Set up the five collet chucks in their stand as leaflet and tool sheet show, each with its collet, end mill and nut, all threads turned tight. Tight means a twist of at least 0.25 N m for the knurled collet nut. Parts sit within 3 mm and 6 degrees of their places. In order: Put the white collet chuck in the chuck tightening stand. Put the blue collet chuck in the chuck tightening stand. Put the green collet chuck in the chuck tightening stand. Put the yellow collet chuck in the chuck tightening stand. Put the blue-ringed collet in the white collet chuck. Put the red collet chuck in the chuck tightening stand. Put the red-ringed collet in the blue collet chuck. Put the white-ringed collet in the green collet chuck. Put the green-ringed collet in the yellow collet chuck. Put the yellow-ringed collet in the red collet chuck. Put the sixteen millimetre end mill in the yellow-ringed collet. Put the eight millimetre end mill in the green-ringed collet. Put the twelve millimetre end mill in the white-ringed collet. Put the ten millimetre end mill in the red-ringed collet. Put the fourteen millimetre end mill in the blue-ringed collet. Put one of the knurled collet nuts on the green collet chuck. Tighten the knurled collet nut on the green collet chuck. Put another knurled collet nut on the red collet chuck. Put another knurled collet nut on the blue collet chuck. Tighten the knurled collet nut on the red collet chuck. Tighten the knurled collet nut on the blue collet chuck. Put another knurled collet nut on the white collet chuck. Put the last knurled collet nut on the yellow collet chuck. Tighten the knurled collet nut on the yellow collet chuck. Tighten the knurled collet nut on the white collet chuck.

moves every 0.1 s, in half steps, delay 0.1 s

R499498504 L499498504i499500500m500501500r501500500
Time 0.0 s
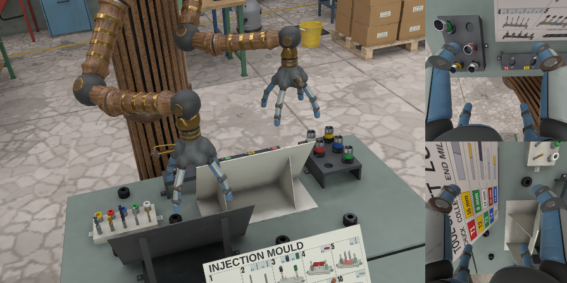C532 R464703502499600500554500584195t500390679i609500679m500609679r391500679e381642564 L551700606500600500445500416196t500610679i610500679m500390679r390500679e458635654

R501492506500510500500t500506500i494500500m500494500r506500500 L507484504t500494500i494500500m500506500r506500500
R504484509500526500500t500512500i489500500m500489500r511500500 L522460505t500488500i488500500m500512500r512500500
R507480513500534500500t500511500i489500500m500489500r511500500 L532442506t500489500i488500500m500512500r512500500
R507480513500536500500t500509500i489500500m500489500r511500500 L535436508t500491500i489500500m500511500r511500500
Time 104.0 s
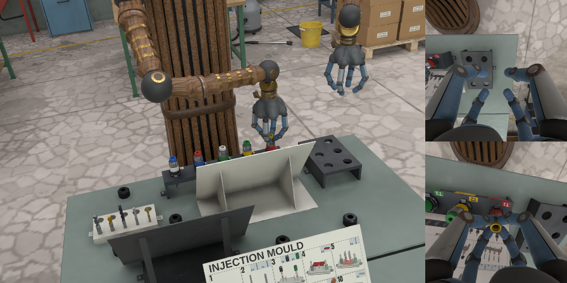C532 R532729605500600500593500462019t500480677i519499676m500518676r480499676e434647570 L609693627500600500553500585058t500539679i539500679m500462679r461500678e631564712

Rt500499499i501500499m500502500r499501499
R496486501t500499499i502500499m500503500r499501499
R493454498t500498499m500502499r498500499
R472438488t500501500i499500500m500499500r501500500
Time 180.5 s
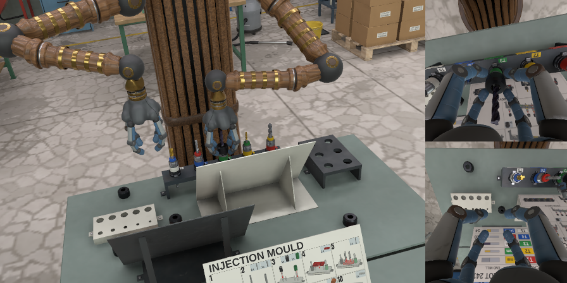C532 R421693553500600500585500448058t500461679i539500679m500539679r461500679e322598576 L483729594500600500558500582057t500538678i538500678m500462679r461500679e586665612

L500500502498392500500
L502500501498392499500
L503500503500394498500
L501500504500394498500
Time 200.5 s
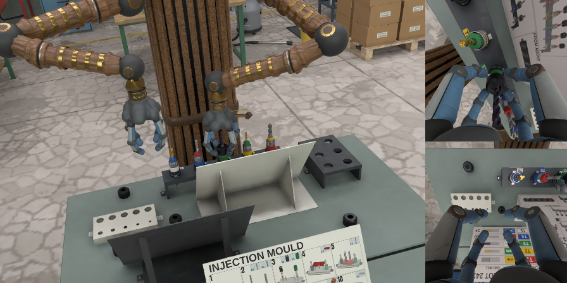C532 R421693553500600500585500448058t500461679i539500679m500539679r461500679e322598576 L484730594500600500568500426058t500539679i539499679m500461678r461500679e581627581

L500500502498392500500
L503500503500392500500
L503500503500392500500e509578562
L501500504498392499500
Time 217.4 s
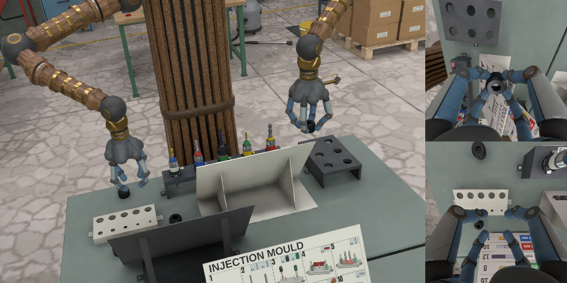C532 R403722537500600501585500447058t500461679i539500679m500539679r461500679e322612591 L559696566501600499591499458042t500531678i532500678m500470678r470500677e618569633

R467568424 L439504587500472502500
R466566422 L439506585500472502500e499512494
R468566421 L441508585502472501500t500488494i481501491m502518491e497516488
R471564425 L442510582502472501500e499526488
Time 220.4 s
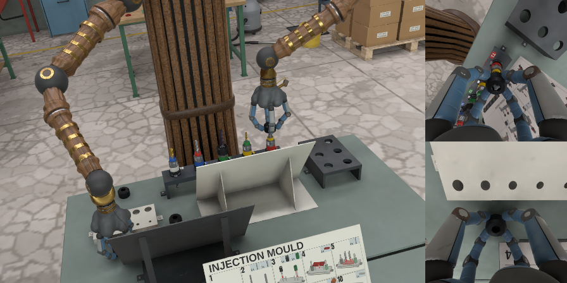C532 R389765505500600501585501447045t500468679i531500679m500532678r468500679e344638581 L531717605500600500600500502042t500531678i531500677m500470678r470501677e618593628

hold
Ri479500489m500480490r522500489
R500490502t500514493i478500489m500480490r523500489
R500478502t500515493m500479490r523500488
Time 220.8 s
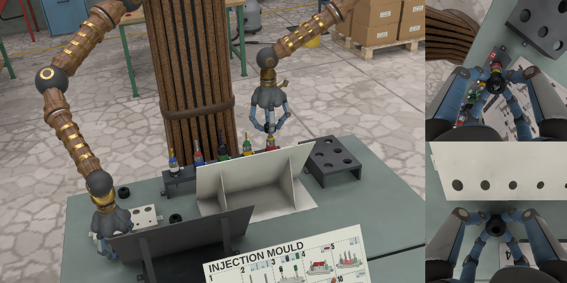C532 R389765504500600501585501447042t500470678i530500678m500531678r469500678e344638581 L531717605500600500600500502042t500531678i531500677m500470678r470501677e618593628

R500450502
R500422502i478499489r524501488e476454496
R500400502m501479489e471440493
R500390502e472438495
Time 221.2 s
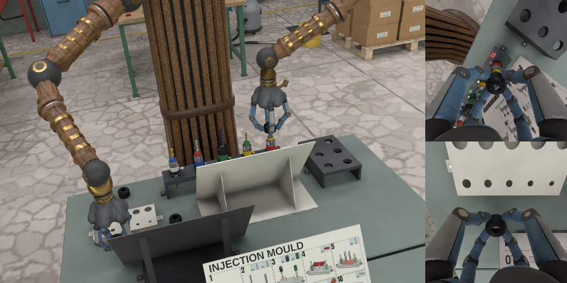C532 R389753504499600500585500447041t500470678i530500678m500531678r469500678e340632581 L531717605500600500600500502042t500531678i531500677m500470678r470501677e618593628

R500388502e474440496
R502388501e479440497
R502388501m500480490r523500489e483440496
R503388505e483440498
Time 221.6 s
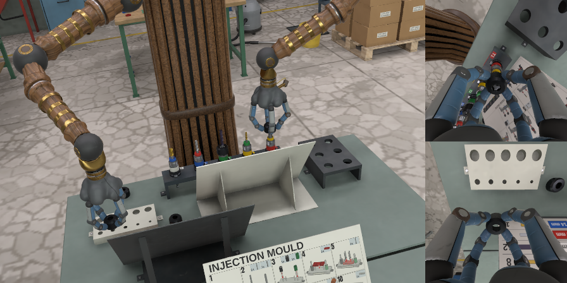C532 R389729504499600500585500447041t500470678i530499678m501530677r470501678e332618582 L531717605500600500600500502042t500531678i531500677m500470678r470501677e618593628

R515396519502498500500e485444499
R531410535502494500500t500514493i478501489m499480490r522498489e486450503
R550440560502490500500e492466502
R564468577502486500500e496482501 L501498504
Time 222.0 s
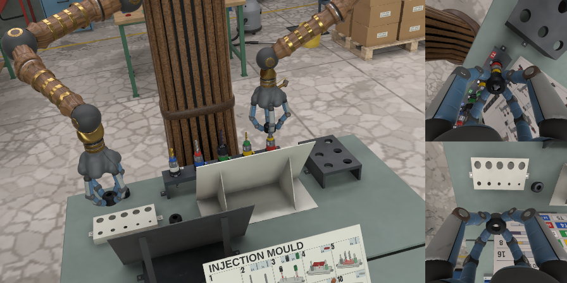C532 R393709509499600500586500449041t500470678i530499678m500530677r469500678e327604583 L531717605500600500600500502042t500531678i531500677m500470678r470501677e618593628

R571486586502484500500e501494498
R573496587502484500500e508500492
R573498587502484500500r522502488e515504486
R573498585502486500500e518508483
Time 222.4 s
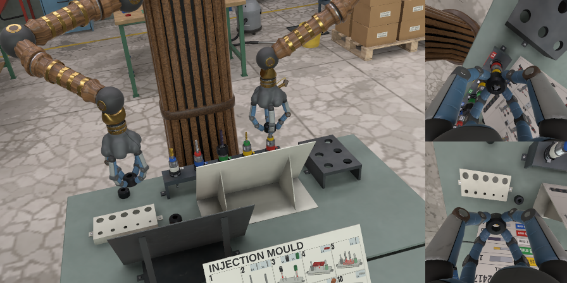C532 R408706528499600500592501460041t500470678i530500678m500530677r469498678e326601583 L531717605500600500600500502042t500531678i531500677m500470678r470501677e618593628

R571498586502486500500e518512483
R571498587502484500500e525508477
R571498587500484500500e531512474
R571498587500486500500e536514470
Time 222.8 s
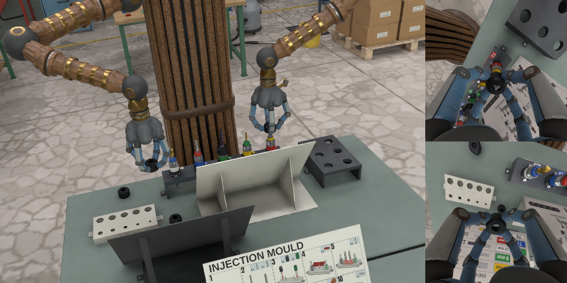C532 R424706546499600500596501470041t500470678i530500678m500530677r470500678e330603580 L531717605500600500600500502042t500531678i531500677m500470678r470501677e618593628

R571500587502486500500t500515492i477499488m500479490r523500488e541516467
R571498586502484500500e547520466 Li473502485m503526486r522499489
R569498586502484500500e553522464
R569498586502486500500e559524463
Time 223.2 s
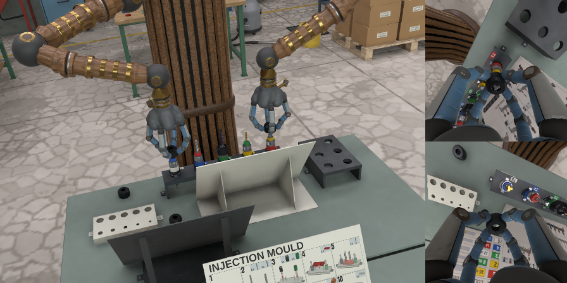C532 R439706564499600500598501482041t500470678i530500678m500531677r470500678e339606573 L532717605500600500600500502042t500531678i531500677m500470678r470501677e618593628

R569498586502486500500e567528463
R566498583500486500500t500516492i476499488m501478489r524500488e571528464
R554498569500488498500e565522472
R540498552501490498500
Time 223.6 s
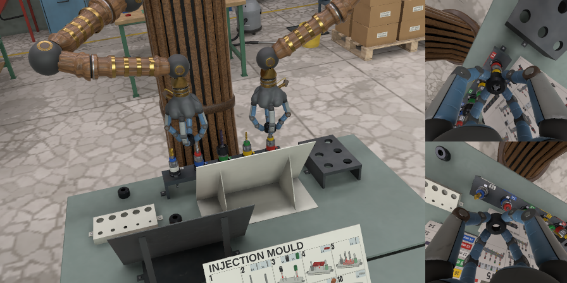C532 R454707582499600500600501492041t500470678i530500678m500531677r470500678e353612565 L532717605500600500600500502042t500531678i531500677m500470678r470500677e618593628

R525498533502494500500
R513498517
R504498507
hold
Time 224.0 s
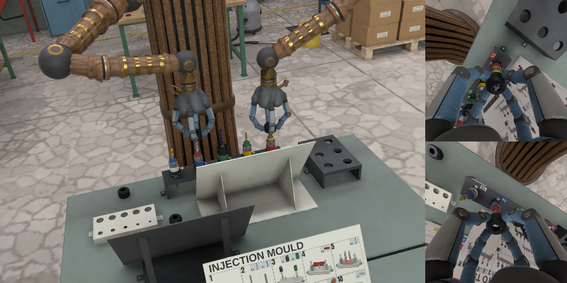C532 R459707588499600500600501495041t500470678i530500678m500531677r470500678e361614562 L532717605500600500600500502042t500531678i531500677m500470678r470500677e618593628

Rt500515492r523499488
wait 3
R497500503
hold
L496498501
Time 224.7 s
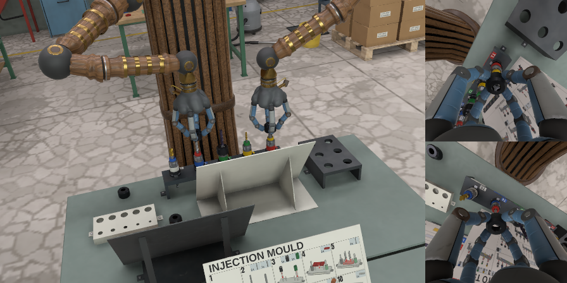C532 R459707588499600501600501495041t500470678i530500678m500531677r470500678e361615562 L532717605500600500600500502042t500531678i531500677m500470678r470500677e618593628

hold
L499498502
hold
R497510503i477500488m500480490r522499489 L499506502t500484492i475501487m502523488r520500491
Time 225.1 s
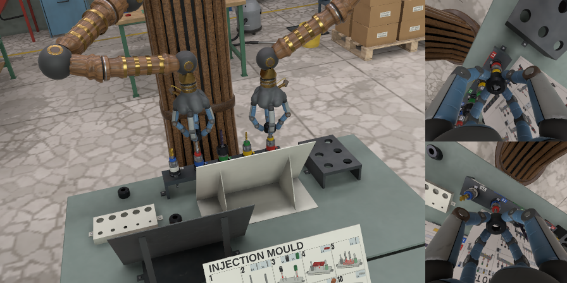C532 R459707588499600501600501495041t500470678i530500678m500531677r470500678e361615562 L531717605500600500600500502042t500531678i531500677m500470678r470500677e618593628

R495532503t500514493i478500489m500481491r521499490 L499522502t500485493i477501488m502522489r518500492
R494546501i479500490m500482492r520499491 L499534502t500486493i478501489m503521490r517500492
R496548501 L499538502i479501489m503520490e494528493
R499546502t500513494i480499491r519499491 L499536502t500487494m503519491r516499493e497524495
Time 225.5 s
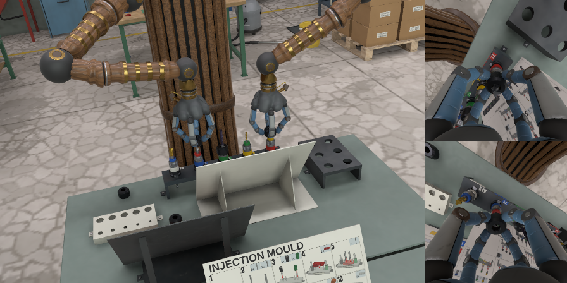C532 R458714588499600501600501495041t500470678i530501678m500531678r469500678e361618563 L531723605500600500600500502042t500531678i531500677m500470678r470501678e617597627

R499546502t500512494m501482492 L499532502i480501490e495524495
R499546502i481499491m501483492 L499522502r515499493
R499542504 L499512502m502518491r515500493
R499530504 L497502503500524500500
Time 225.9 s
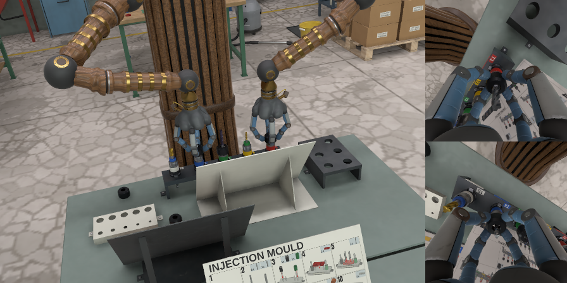C532 R458725588499600501600501496041t500470678i530500678m500531678r469500678e361624565 L532729605500600500600500502042t500531678i531500677m500470678r470500677e616603627

R499514502 L497502503500568500500
R498504500500524498500 L497502503500600500500
R498502500500568500500e478548528 L499502502500610500500e445424429
R496502501500600500500 L497502503502610500500
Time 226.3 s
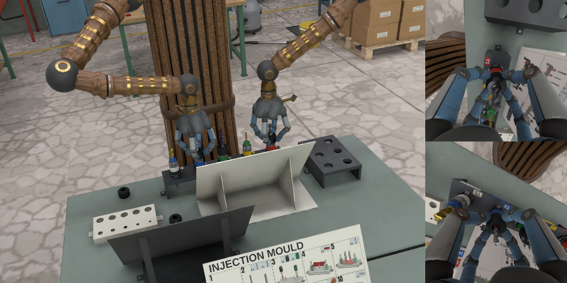C532 R458728588500600500598500482041t500470678i530500678m500531678r470500678e361628566 L532729605500600500587500450042t500531678i531500677m500470678r470501677e612595619

R498502500500610500500 L496502501502610500500
R498502500500608500500r518498492e481580556 L498502500502608501500t500487494i481501490m503517492e439444443
R498502500500602502500 L498502500500602502500e459472469
R498502500500596502500 L498502500500596500500r514499494e485492487
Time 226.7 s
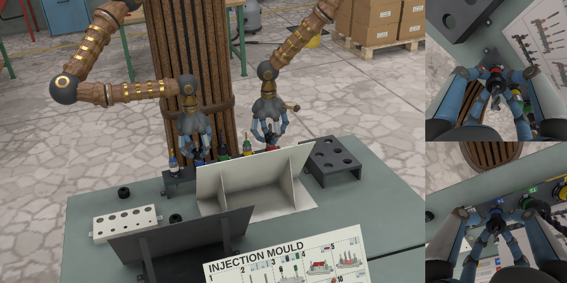C532 R458728588500600501556500417041t500470678i531500678m501531677r470500678e356645577 L532729605500600500523500403042t500531678i532500677m500470678r470501677e599580606

R498502500499596502500 L499502502500596500500e495500495
R498502500498596500500 L499502502500596500500e497500497
R498502500500596500500 L496502501500596500500e497502497
R498502500500596502500m500485493 L496502501500596500500e497502497
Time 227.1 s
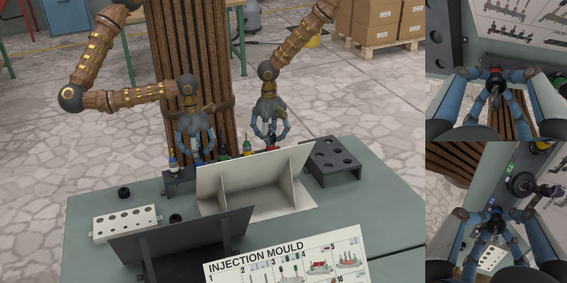C532 R459728588500600500487500401041t500469678i531499678m500530677r470500678e354660590 L532730605500600500453500412042t500531678i532500677m500470678r470500677e597578605

R498502499500596502500 L496502501500596500500e497502497
R498502500499596502500 L496502501500596500500e498508499
R496502501499600502500 L496502501500580500500t500493497i488501495m501511496r508500497e498508499
R496502499498604500500 L496502501500542500500t500499499i498500499m500502499r502500499
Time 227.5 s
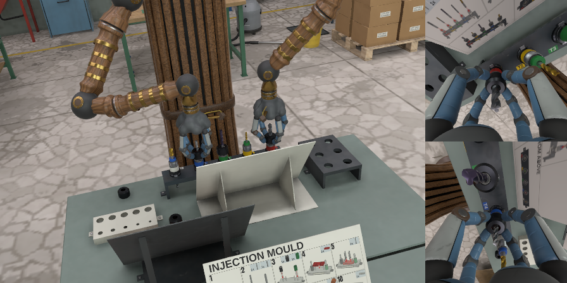C532 R459728588500600501425500434041t500469678i530499678m500530677r470499678e358676606 L532730605500600500407500463042t500531678i532500677m500469678r470500677e597578605

R496504499500590500500t500508497i488500495m500491497r511499496 Lt500501500i501500500m500499500r499500500
R496504501500550502500t500501499i498500499m500498499r502500499 L497498503500502500500t500502500i501501500r499500500
R498504500499516502500t500499500i501500500m500501500r499500500 L499496502500484500500t500502500i502501500m501499500r498500500
R498506500t500499500i501500500m500502500r499500500 L499498502500442500500t500503500i502501500m500498500r498500500
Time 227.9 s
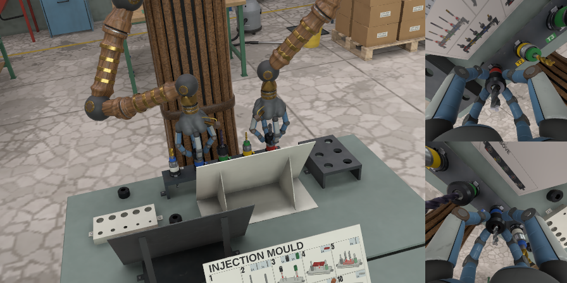C532 R459728588500600501402501479043t500468678i531499678m500531677r469499678e364687621 L532729606500600501404500472046t500533678i534500678m500467678r468500678e597578604

R498508500498484500500t500498500i502500500m500502500r499500500 L499498504500406500500t500503500i503500500m500497500r497500500e566562558
R499504502500442500500t500498500i503500500m500503500r498500500 L501498504498392500500i501500500m500498499
R499500502500406500500t500497499i504500500m500503500r497500499 L500500502498392500500t500502500m500497500r497500500
R498498500500392500500r497500499e466428405 L500500502500392500500t500502501i501500501r497500501
